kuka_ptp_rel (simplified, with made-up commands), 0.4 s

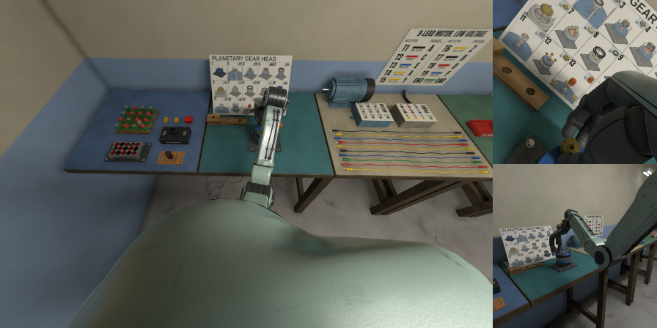R joints 32 30 95 11 -90 -16, 661 -293 1004, 0 -1 -100, 98 -22 0, 16, tips 20 39 149, 31 74 150, 8 73 150, -13 48 80. Torso joints 688. Base. Camera 93 -23 1652, 48 -17 -86, -33 -94 0

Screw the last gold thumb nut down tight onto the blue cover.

PTP_REL {A1 -0.86, A2 -0.52, A3 0.85, A4 -2.80, A5 0.37, A6 4.59}
GRIP(13.7)
SET_thumb({thumb_x -1.0, thumb_y -3.0, thumb_z 0.2})
SET_index({index_x -0.6, index_y -5.2, index_z 0.3})
SET_middle({middle_x 0.0, middle_y 3.6, middle_z 0.2})
